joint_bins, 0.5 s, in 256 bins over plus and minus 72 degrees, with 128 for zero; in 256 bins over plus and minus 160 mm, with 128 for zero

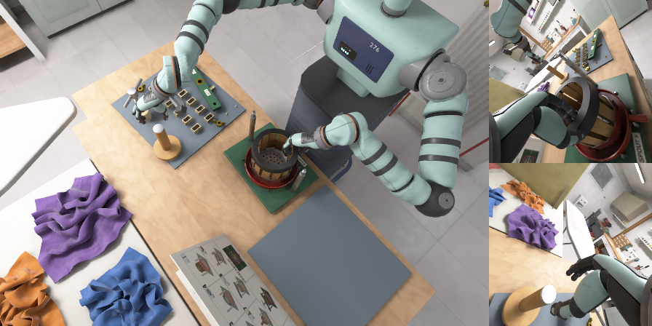R joints 96 45 -82 59 91 -88 98, 689 -241 206, 0 0 -100, 84 -54 0, 50, tips 13 8 105, 20 70 106, 5 71 105. L joints 54 53 -45 132 81 -89 57, 407 85 143, 7 2 -100, -65 76 -3, 19, tips 13 -23 104, 20 -55 105, 5 -55 105. Torso joints 276. Base. Camera 800 266 952, -28 -28 -92, -77 64 4

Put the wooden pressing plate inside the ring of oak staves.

124 126 127 127 124 133 128 159 128 128 128 128 128 128 128 128 128 129 128 128 128 130 127 129 127 128 137 128 128 119 128 128 119 128 128 128 128 128
